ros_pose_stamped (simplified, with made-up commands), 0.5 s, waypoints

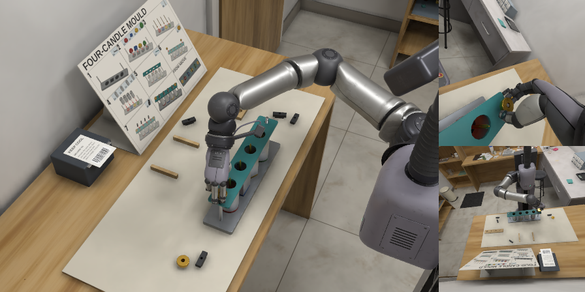R 441 60 126, 1 -1 -100, -26 97 -1, 22, tips 12 23 104, 20 57 105, 5 57 105, -9 36 47. Base. Camera 123 739 1063, 30 -63 -72, -90 -43 0
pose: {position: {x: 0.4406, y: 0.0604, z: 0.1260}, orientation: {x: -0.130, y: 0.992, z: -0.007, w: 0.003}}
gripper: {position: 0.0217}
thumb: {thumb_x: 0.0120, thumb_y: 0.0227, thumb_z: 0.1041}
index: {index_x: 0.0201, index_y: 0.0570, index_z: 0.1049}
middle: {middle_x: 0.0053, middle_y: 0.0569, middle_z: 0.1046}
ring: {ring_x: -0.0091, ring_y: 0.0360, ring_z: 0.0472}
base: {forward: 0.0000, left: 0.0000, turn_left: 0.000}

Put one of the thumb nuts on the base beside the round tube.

pose: {position: {x: 0.4388, y: 0.0596, z: 0.1240}, orientation: {x: 0.387, y: 0.922, z: 0.000, w: 0.000}}
gripper: {position: 0.0073}
thumb: {thumb_x: 0.0151, thumb_y: 0.0464, thumb_z: 0.0958}
index: {index_x: 0.0181, index_y: 0.0441, index_z: 0.1012}
middle: {middle_x: 0.0049, middle_y: 0.0449, middle_z: 0.1000}
ring: {ring_x: -0.0092, ring_y: 0.0361, ring_z: 0.0472}
base: {forward: 0.0002, left: 0.0003, turn_left: 0.000}
